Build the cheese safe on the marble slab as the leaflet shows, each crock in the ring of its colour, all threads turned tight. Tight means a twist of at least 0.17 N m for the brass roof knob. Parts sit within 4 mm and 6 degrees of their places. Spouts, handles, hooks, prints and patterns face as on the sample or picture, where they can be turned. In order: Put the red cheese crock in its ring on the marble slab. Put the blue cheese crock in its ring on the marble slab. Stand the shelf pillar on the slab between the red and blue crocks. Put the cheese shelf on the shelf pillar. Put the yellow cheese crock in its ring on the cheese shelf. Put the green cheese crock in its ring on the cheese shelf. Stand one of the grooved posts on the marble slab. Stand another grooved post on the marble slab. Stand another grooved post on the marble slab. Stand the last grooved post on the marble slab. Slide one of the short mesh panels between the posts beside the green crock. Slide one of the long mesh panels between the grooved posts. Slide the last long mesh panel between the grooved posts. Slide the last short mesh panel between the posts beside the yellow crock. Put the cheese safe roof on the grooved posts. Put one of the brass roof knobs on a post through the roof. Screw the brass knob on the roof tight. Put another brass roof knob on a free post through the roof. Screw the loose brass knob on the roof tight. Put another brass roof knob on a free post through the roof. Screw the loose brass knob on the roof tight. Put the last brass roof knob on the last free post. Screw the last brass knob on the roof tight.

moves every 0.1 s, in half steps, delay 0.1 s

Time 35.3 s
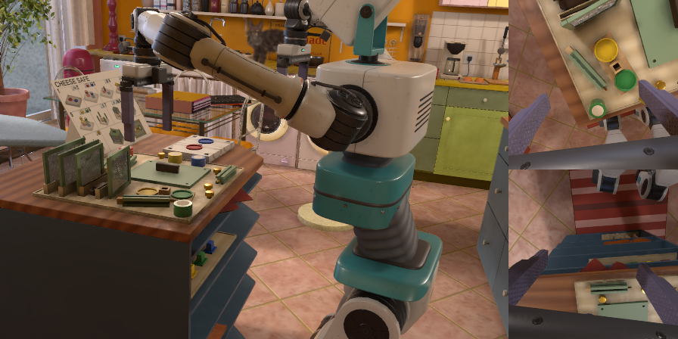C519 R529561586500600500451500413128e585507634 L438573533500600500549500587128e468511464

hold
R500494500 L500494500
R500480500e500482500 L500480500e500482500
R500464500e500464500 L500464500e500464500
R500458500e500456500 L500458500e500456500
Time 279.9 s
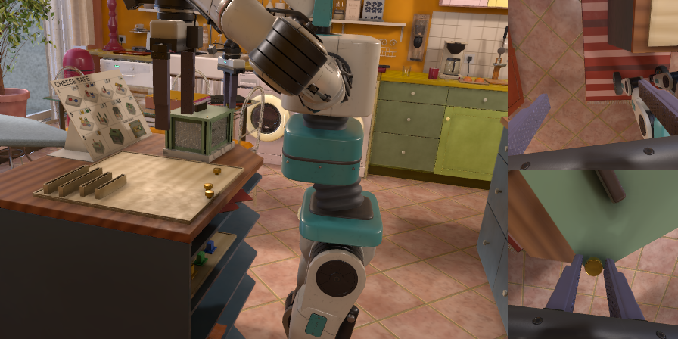C519 R482581679500600500434500575032e556528679 L465547462500600500517500599128e511511411

R500500500500398500500
R500500500500398500500
R500500500500398500500
R500500500500398500500
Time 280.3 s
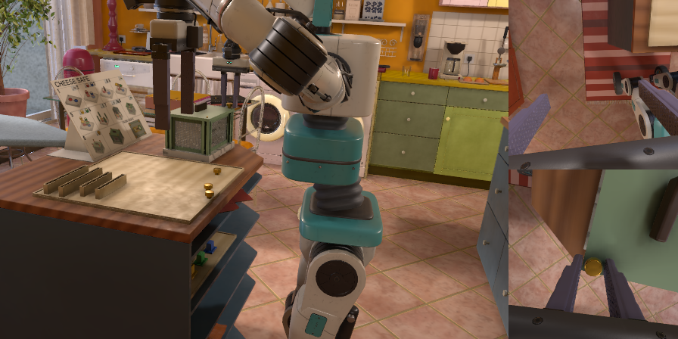C519 R482582679500600500400500506032e556529679 L465547462500600500517500599128e511511411

R500500500500398500500
R500500500500398500500
R500500500502398501500
R500500500502400501500e500492500 Le502500501
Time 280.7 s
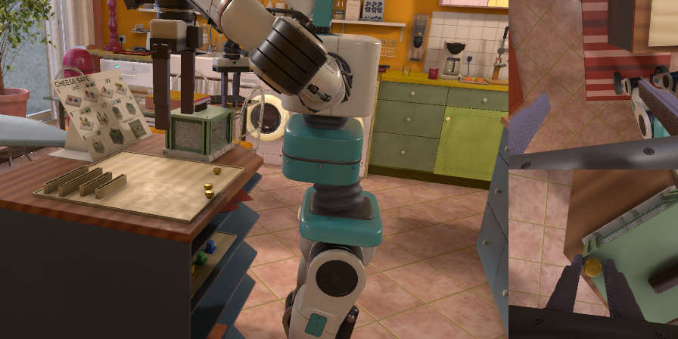C519 R482581679500600500419500442032e556529679 L465547462500600500517500599128e511511411

R500500500501414498500
R500498500500436500496
R500502500500484500500
R500500500500534500500
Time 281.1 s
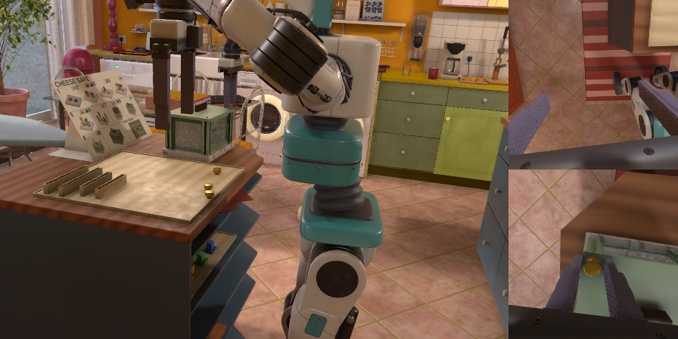C519 R482582679500600500471500404032e556528679 L465547462500600500517500599128e511511411

R500498500500570500500
R500500500500594500496
R500500500500602500500
R500502500500602500496
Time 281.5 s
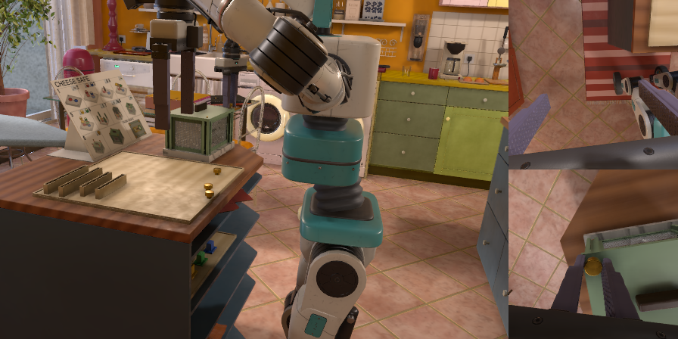C519 R482581679500600500424500435025e556528679 L465547462500600500517500599128e511511411

R500502500500602500500
R500502500500604500496
R500500500498604499500
R502500501497604500500
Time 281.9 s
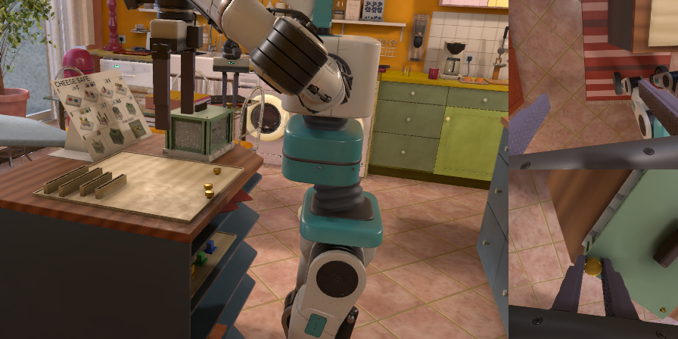C519 R482581679500600501400500509024e555529679 L465547462500600500517500599128e511511411

R503500500500602500500
R501500498500602500500
R501500498500604500500
R500500500498604499500
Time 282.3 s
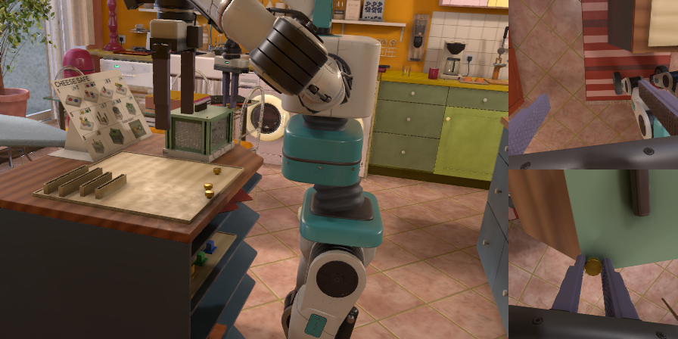C519 R482581679500600501436499577024e556529679 L465547462500600500517500599128e511511411

R500500500498602499500e500494500 Le502500501
R500500500500602500500
R501500498499604502500
R501500498499604502500
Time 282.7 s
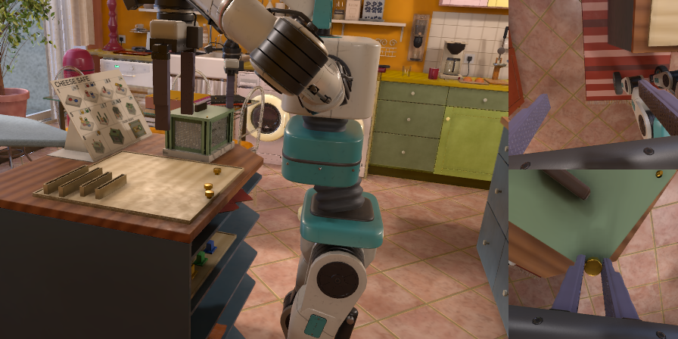C519 R482581679500600500500500600024e556528679 L465547462500600500517500599128e511511411

R498500499500602500500
R498500499498602499500
R500500500499604502500
R500500500499604502500
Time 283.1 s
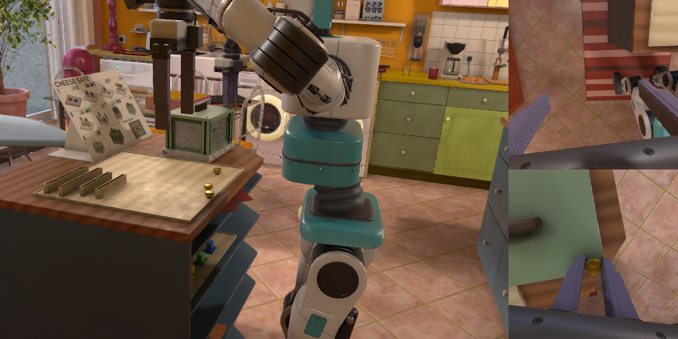C519 R482581679500600500578500563024e556528679 L465547462500600500517500599128e511511411

R500500500500604500500
R498500499500602500500
R500500500500602500500
R500500500500600500500
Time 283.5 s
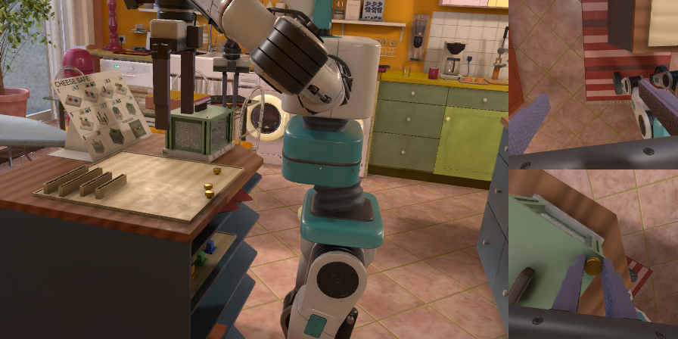C519 R482581679500600500599500489024e556529679 L465547462500600500517500599128e511511411

R500500500500588500500e501496498
R500500500500568500500
R500500500500538500500
hold
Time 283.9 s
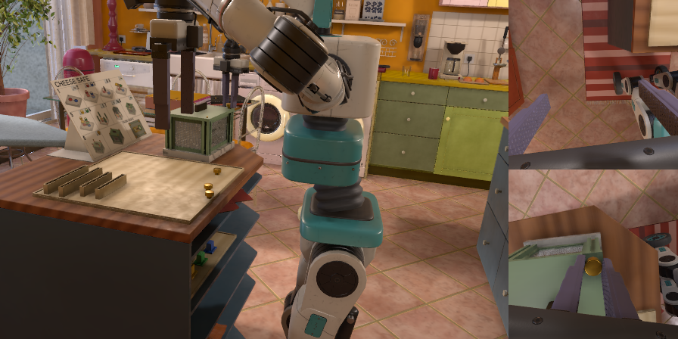C519 R482582679500600500576500435024e556528679 L465547462500600500517500599128e511511411

R500500500500502500500
hold
R500500500500502500490
R500500500500508500500
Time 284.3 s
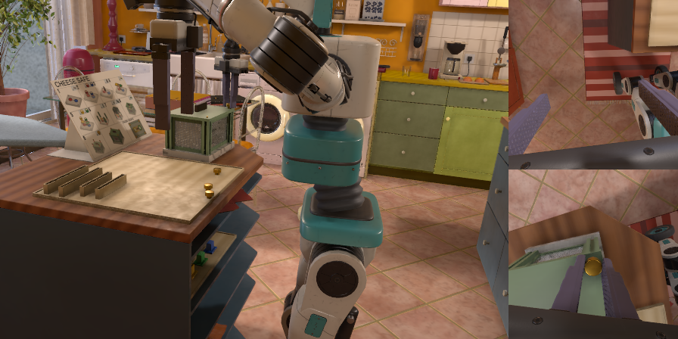C519 R482582679500600500574500433024e556528679 L465547462500600500517500599128e511511411

R500500500500518500500
R500500500500532500500
R500500500500540500500
R500500500500528500500
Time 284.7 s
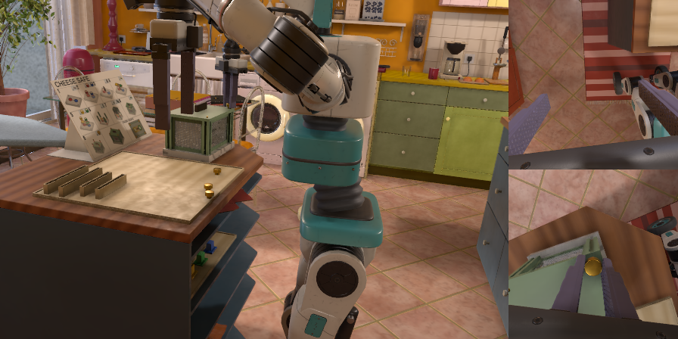C519 R482582679500600500561500420024e556528679 L465547462500600500517500599128e511511411

hold
hold
R501500498500486500510
R501500498500468500508
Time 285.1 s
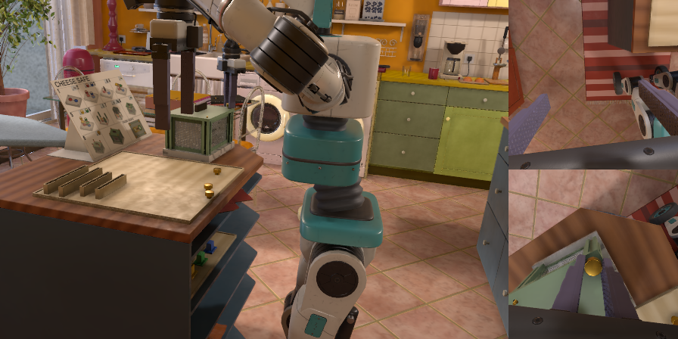C519 R482582679500600500555500416024e556528679 L465547462500600500517500599128e511511411

R501500498500438500500
R500500500500412500500
R500500500500400500500
R500500500500398500500
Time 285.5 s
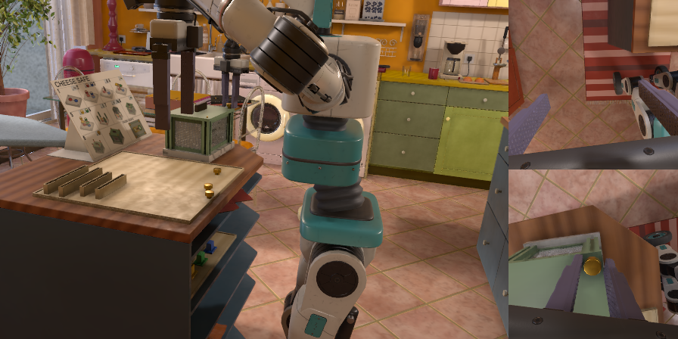C519 R482582679500600500590500456032e556529679 L465547462500600500517500599128e511511411

R500500500502398501500
R500500500502398501500
R500500500500398500500e500494500 Le500502500
R500500500500398500500
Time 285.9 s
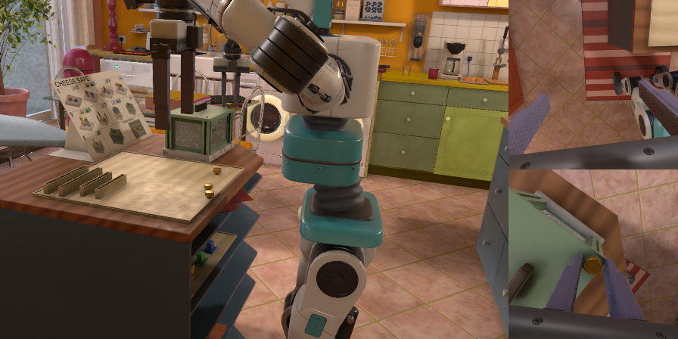C519 R482582679500600500597500523032e556529679 L465547462500600500517500599128e511511411

R497498500500398500500
R500500500501398498500
R500500500500398500500
R500500500500398500500
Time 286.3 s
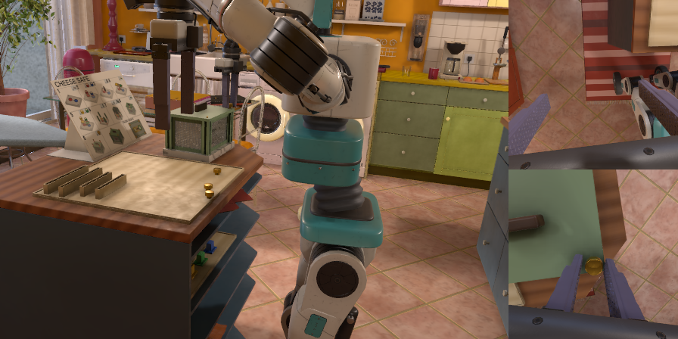C519 R482581679500600500544500590032e556528679 L465547462500600500517500599128e511511411

R500500500500398500500
R500500500500398500500
R500500500500398500500
R500500500500398500500
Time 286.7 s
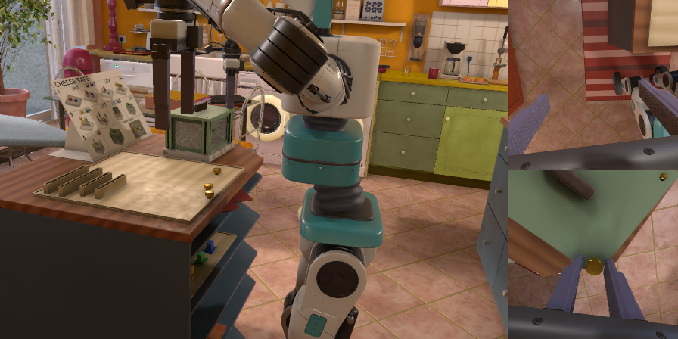C519 R482581679500600500468500595032e556529679 L465547462500600500517500599128e511511411

R500500500500398500500
R500500500500398500500
R500500500500398500500
R500500500500398500500e501494498
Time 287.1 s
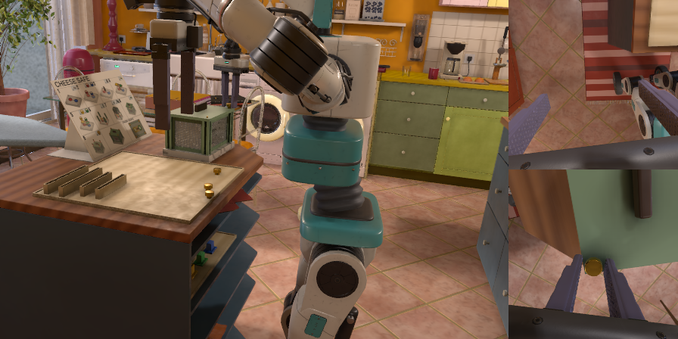C519 R482581679500600500410500544032e556529679 L465547462500600500517500599128e511511411

R500500500500398500500 Le497504500
R500500500500398500500e500496500 Le497508500
R500500500501398498500
R500498500500398500500
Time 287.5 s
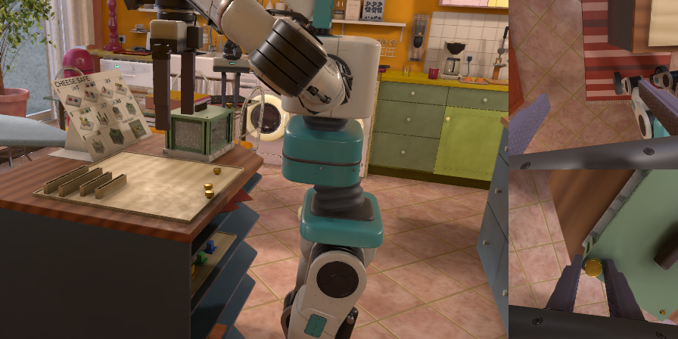C519 R482581679500600500405500468032e556528679 L465547462500600500517500599128e511511411

R503502500500398500500
R502500501500400500500
R499500502501412498500
R498500499501436498496
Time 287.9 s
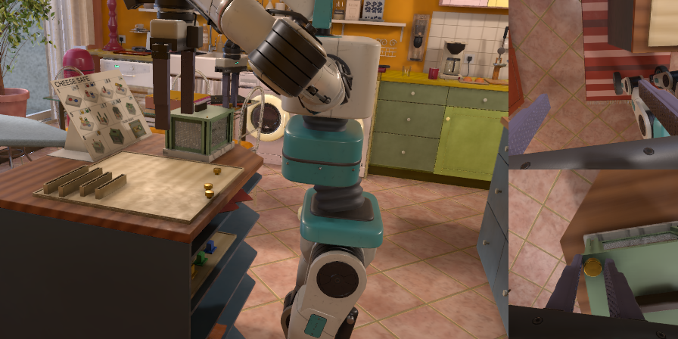C519 R482581679500600500454500411032e556528679 L465547462500600500517500599128e511511411

R500500500500484500500
R500500500500534500500
R500500500500572500500
R500500500500592500500
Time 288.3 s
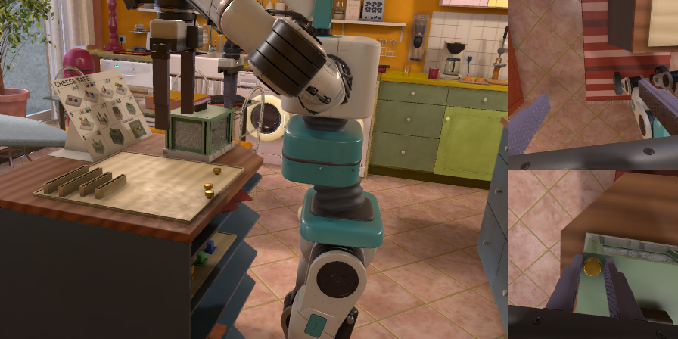C519 R482581679500600500453500412032e555528679 L465547462500600500517500599128e511511411

R500500500500600500500
R500500500500604500496
R500500500499604502500
R500500500499602502496
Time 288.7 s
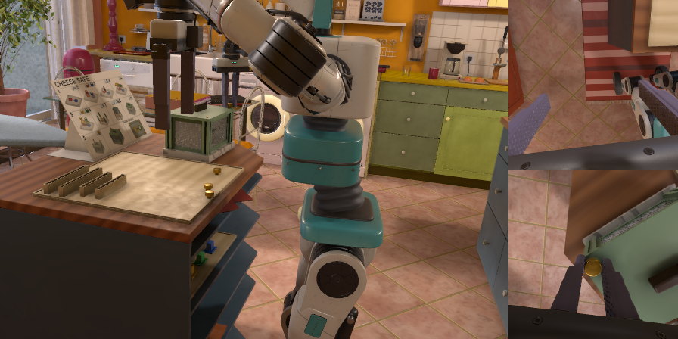C519 R482581679500600500405500470025e556529679 L465547462500600500517500599128e511511411

R500500500500602500500
R500500500500604500496
R500500500500604500500e503492500 Le499500502
R502500501500604500500
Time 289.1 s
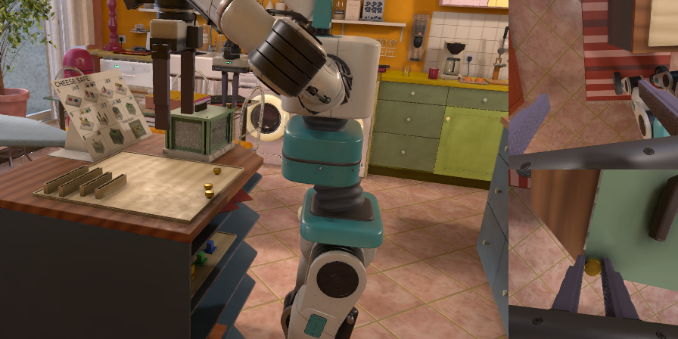C519 R482581679500600500411500546025e556528679 L465547462500600500517500599128e511511411

R502500501500606500500
R503500500500606500500
R503500500500606500500
R503500500500606500500
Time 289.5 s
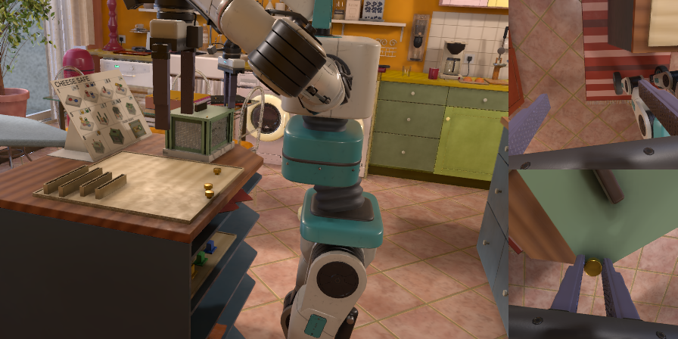C519 R482581679499600500470500595026e556528679 L465547462500600500517500599128e511511411

R501500498498604499500
R501500498498604499500
R498500499500606500500
R498500499500606500500
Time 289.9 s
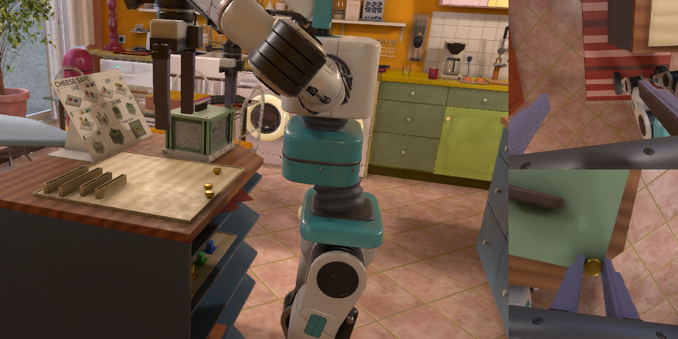C519 R482581679500600500547500588026e556528679 L465547462500600500517500599128e511511411

R500500497500606500500
R500500497500606500500
R498500499499604502500
R500500500499604502500
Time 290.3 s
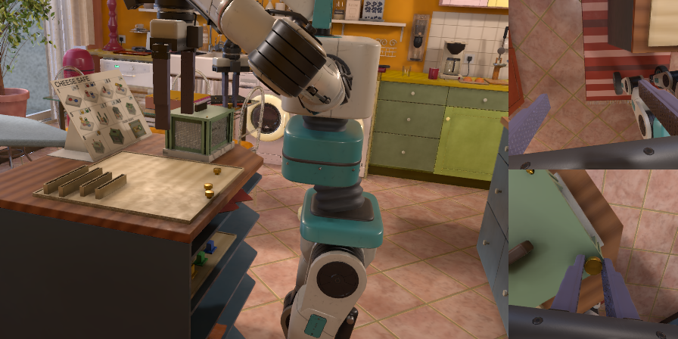C519 R482581679500600500596500529025e556529679 L465547462500600500517500599128e511511411

R500500500500606500500
R500500500500604500500e498496499
R502500501500590500500
R502500501500570500500
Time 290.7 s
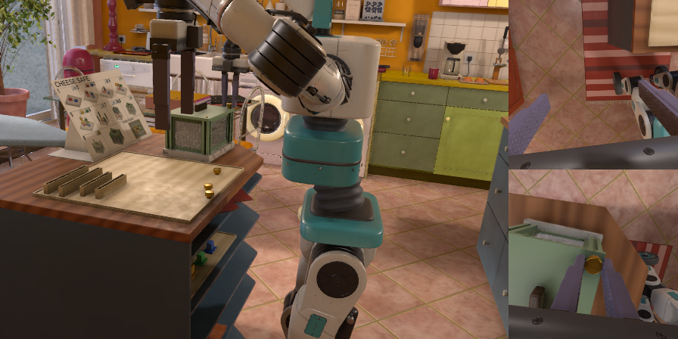C519 R482581679500600500589500454026e556528679 L465546462500600500517500599128e511511411

R502500501498540499500
hold
R503502500501504498500
hold
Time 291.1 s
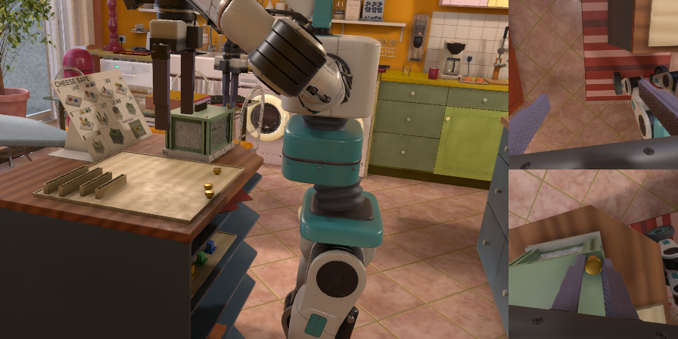C519 R482581679500600500575500434024e556528679 L465547462500600500517500599128e511511411

hold
R502502501500510500490
R502502501500520500500
R500502500498534499500
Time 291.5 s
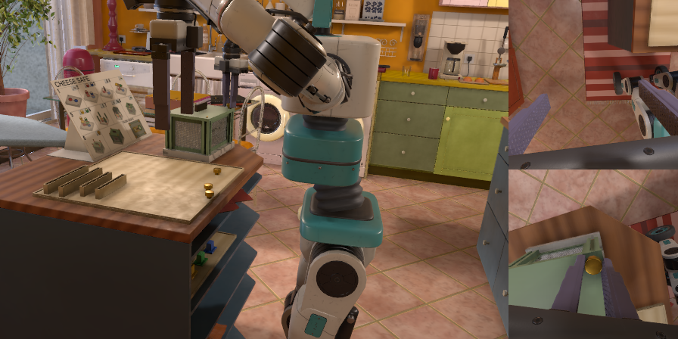C519 R482581679500600500572501430025e556528679 L465547462500600500517500599128e511511411

R500500500498544499500
R500500500500532500500
hold
hold
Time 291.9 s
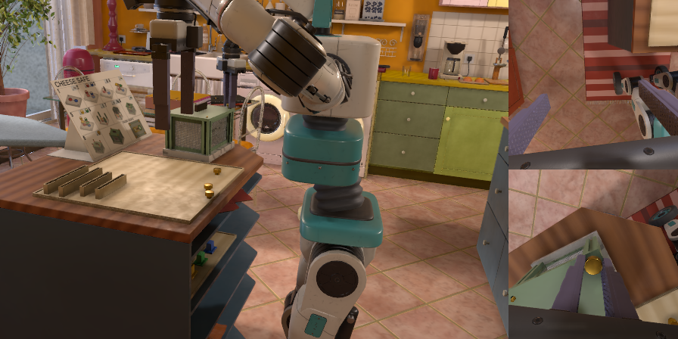C519 R482581679500600500555500416024e556529679 L465547462500600500517500599128e511511411

hold
hold
R500500500500520500500
R500500500500534500500
R500502500500526500500
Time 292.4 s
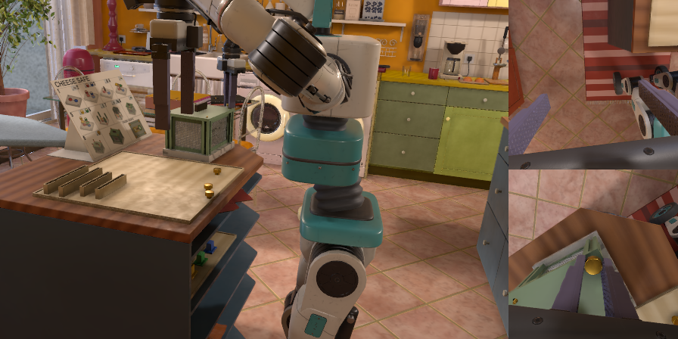C519 R482581679500600500547500412024e556529679 L465547462500600500517500599128e511511411

hold
hold
R501502498500504500513
hold
hold
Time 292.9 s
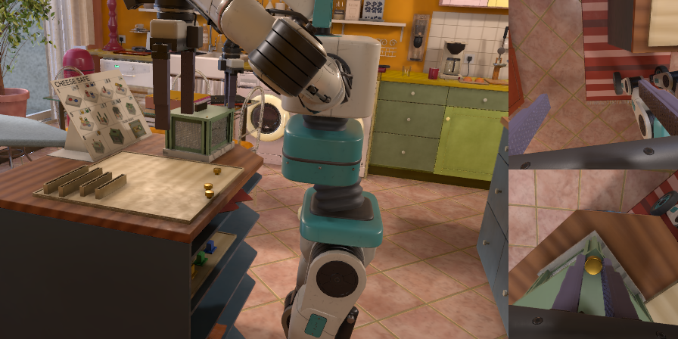C519 R482581679500600501541501409024e556529679 L465547462500600500517500599128e511511411

hold
hold
R500500500
hold
hold
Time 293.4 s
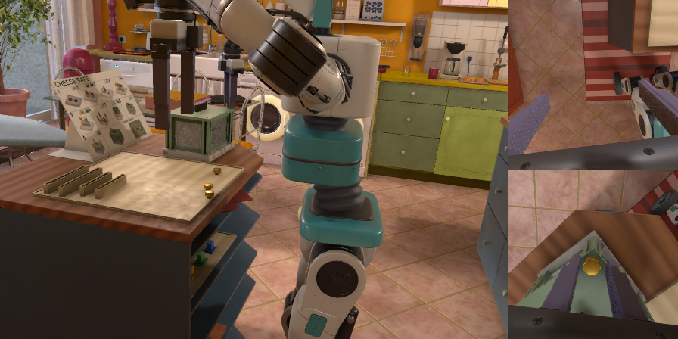C519 R482582679500600500540500408037e556529679 L465547462500600500517500599128e511511411

R500488500
R500474500
R498456499
R499444494500498500500
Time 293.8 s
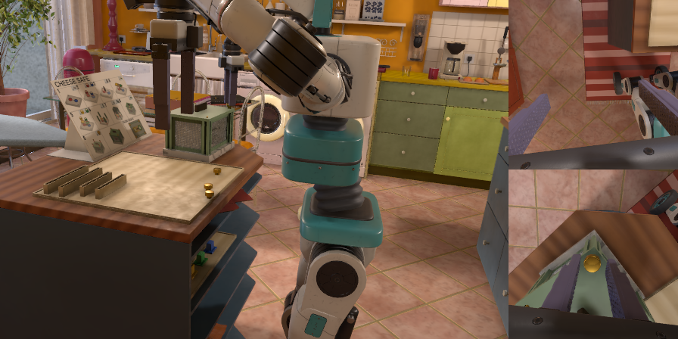C519 R482576679500600500540500408037e555528679 L465547462500600500517500599128e511511411

R500448484500490500500
R498462470500482500500
R498486455500474500500
R496506441498468499500
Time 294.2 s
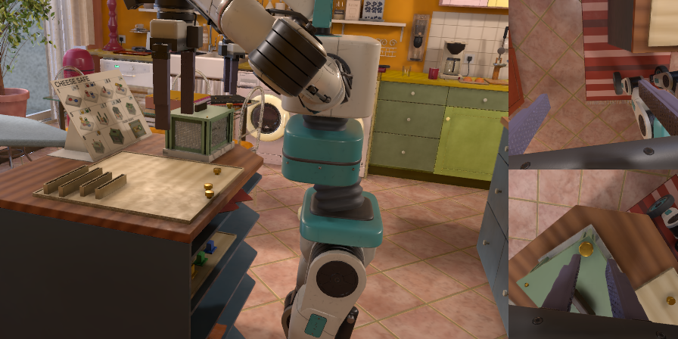C519 R482568672499600500551501414037e552527679 L465547462500600500517500599128e511511411

R497516433498466499500
R496520432500464500504
R496520432500462500500
R498520432498462499500
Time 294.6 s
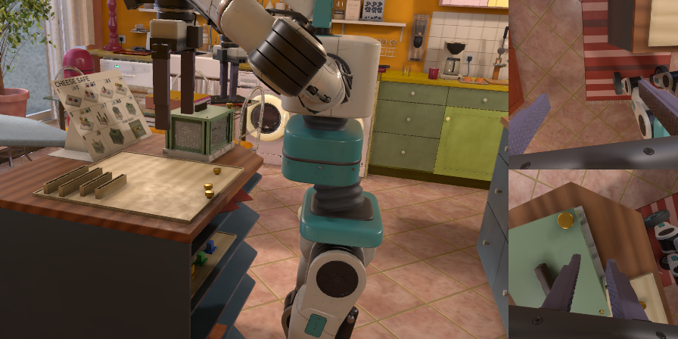C519 R481571659500600501571501429037e550527679 L465547462500600500517500599128e511511411

R497520431498464499500
R496520432500464500500
R496520432500464500500e471494495
R496520432497464500500
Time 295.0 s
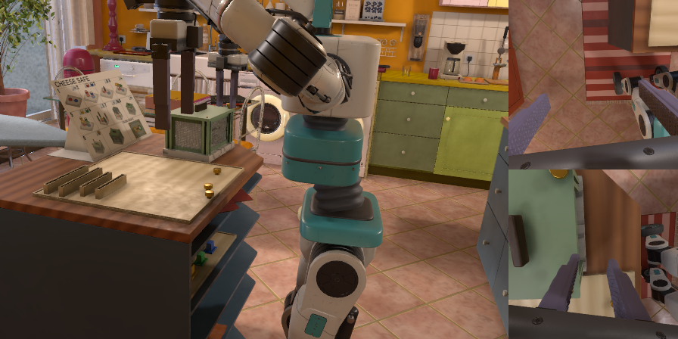C519 R480576644500600501588500452041e545528678 L465547462500600500517500599128e511511411

R497520433497464500500
R497520433500462500500
R496520432500462500500
R497520431500464500500
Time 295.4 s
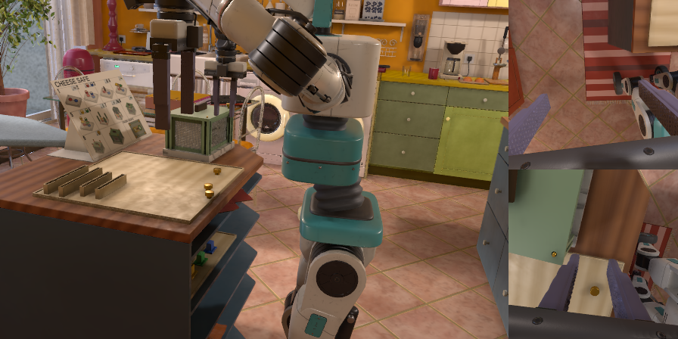C519 R479581627500600501599500483041e534527676 L465547462500600500517500599128e511511411

R498520432500464500500
R496520432497464500500
R496518432497462500500
R496520432500462500500e448500476
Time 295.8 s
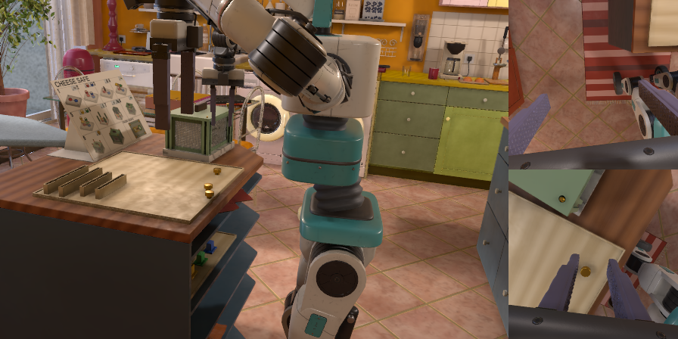C519 R478585612500600500599500512041e522529671 L465547462500600500517500599128e511511411

R496520432500464500500
R496518432500464500500
R497520433500464500500
R497520433497464500500
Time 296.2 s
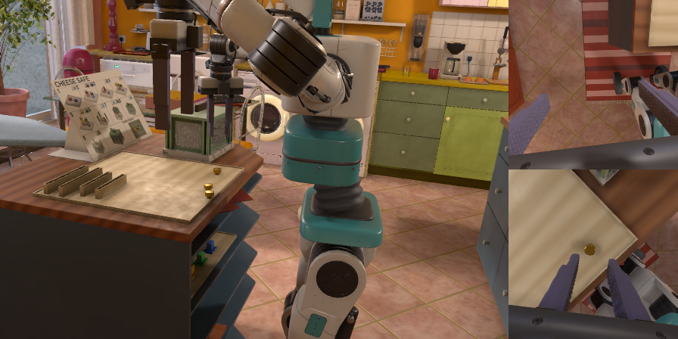C519 R477589598500600501593500536041e512529666 L465547462500600500517500599128e511511411

R497520431497464500500
R496520432500462500500
R496520432500462500500
R496518432499464502500
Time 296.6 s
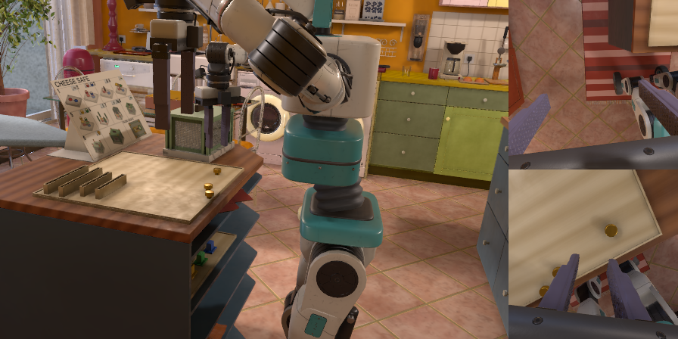C519 R477594581500600501577499564041e497532653 L465547462500600500517500599128e511511411

R498518432499464502500
R498520432500464500500
R496520432498464499500
R496520432497464500500
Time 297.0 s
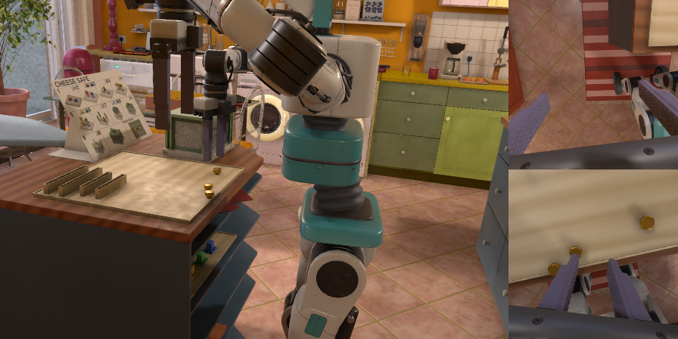C519 R476598568500600501559499581041e490534643 L465547462500600500517500599128e511511411

R497520433499464502500
R496522435500464500500e474502440
R497524443500470500500
R497526456499476502500
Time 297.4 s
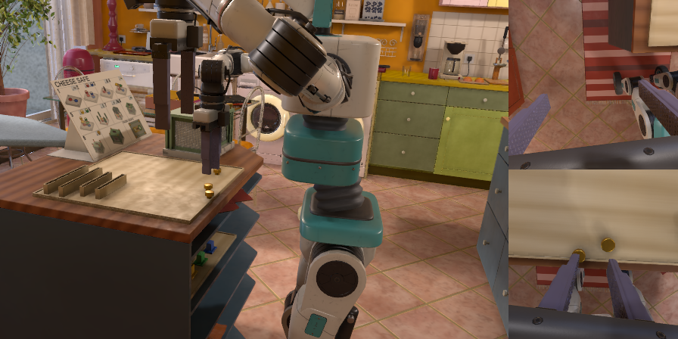C519 R475604552501600501532499595041e482536626 L465547462500600500517500599128e511511411

R499524473499484502500
R500518487
R498510496499498502500
hold
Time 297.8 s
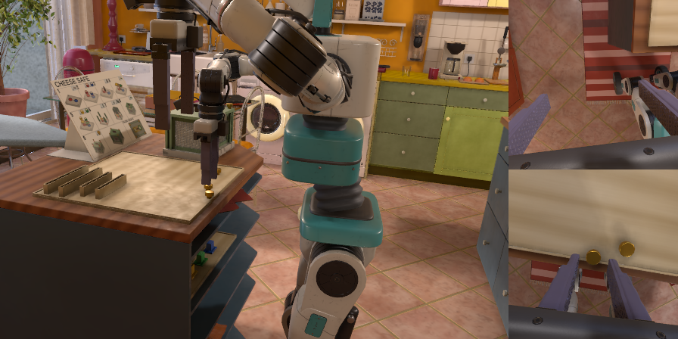C519 R475608548500600501525499597041e481538622 L465547462500600500517500599128e511511411

R502500501
hold
hold
R500504500
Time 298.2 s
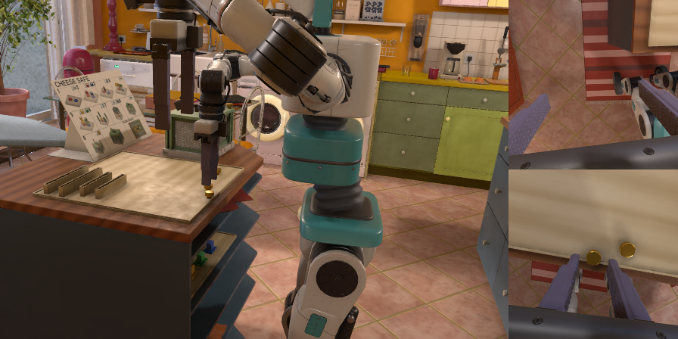C519 R475608548499600500525500597041e481539623 L465547462500600500517500599128e511511411

R500510500
R502522501500500497500
R502532501
R500536500
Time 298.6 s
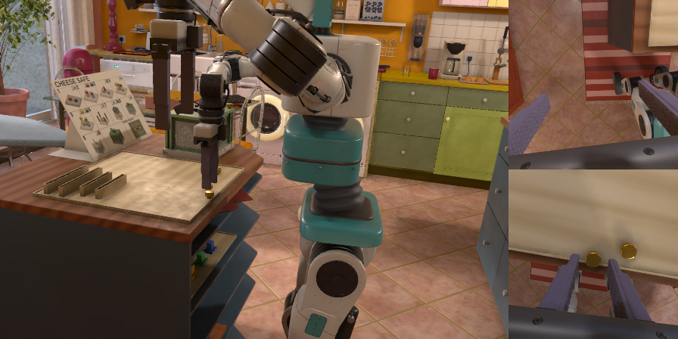C519 R475612548501600500525500597041e482541623 L465547462500600500517500599128e511511411

R500534500
R500524500
R498514499
hold
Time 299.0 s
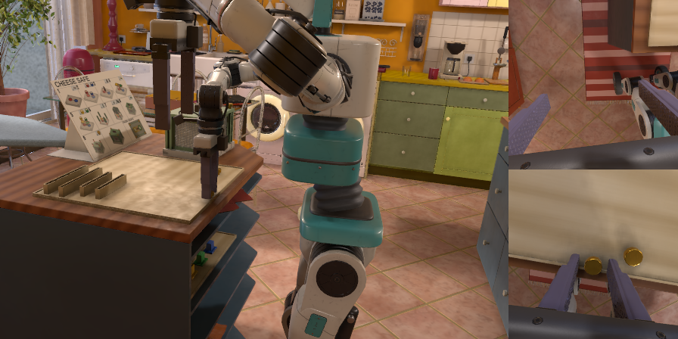C519 R475618548501600500525500597041e482544622 L465547462500600500517500599128e511511411

hold
R500500500500500500474
hold
hold
hold
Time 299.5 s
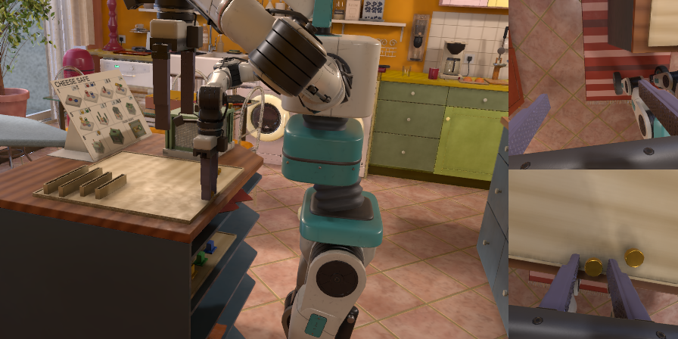C519 R475618548501600500525500597025e482544622 L465547462500600500517500599128e511511411

hold
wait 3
R502488501
R500476503
R497466507500496500500
